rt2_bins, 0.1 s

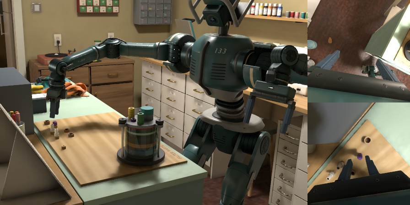R 545 -487 75, 8 -11 -99, -75 -67 1, 39. L 359 407 220, 34 0 -94, 0 -100 0, 110. Base. Camera 1332 928 575, -67 -69 -27, -72 70 2

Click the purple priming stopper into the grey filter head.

0 127 127 121 126 128 126 173 128 128 128 128 128 128 0 128 128 128
